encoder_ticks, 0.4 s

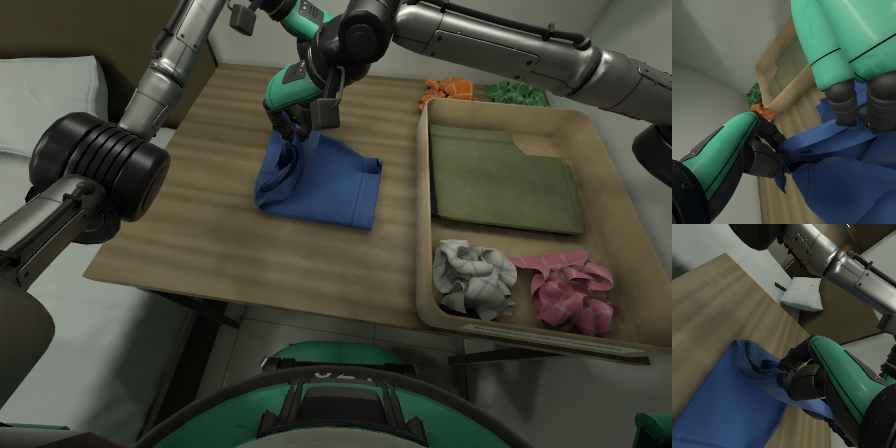R joints 90 27 -81 103 73 -58 -2, 483 82 941, 19 -3 -98, 24 97 2, 0, tips 15 46 122, 21 58 126, 4 57 125, -12 50 122, -28 53 109. L joints 72 12 -34 62 68 -89 -66, 632 51 943, 20 1 -98, 5 100 2, 0, tips 12 -47 120, 17 -59 126, 3 -58 125, -13 -52 122, -28 -53 110. Torso joints 221. Base. Head 2 52. Camera 137 4 1254, 49 2 -87, 4 -100 -1
3071,2353,1122,3223,2884,1389,2026,0,15,46,122,21,58,126,4,57,125,-12,50,122,-28,53,109,2869,2182,1660,2748,2819,1037,1298,0,12,-47,120,17,-59,126,3,-58,125,-13,-52,122,-28,-53,110,221,0,0,2048,2075,2637

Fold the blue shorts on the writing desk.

3005,2413,1112,3265,2837,1471,2018,0,16,55,118,20,46,122,5,52,123,-12,51,122,-28,53,109,2847,2165,1620,2744,2775,1066,1302,0,20,-72,106,20,-36,116,5,-48,121,-13,-52,122,-28,-54,110,221,0,0,2048,2075,2637
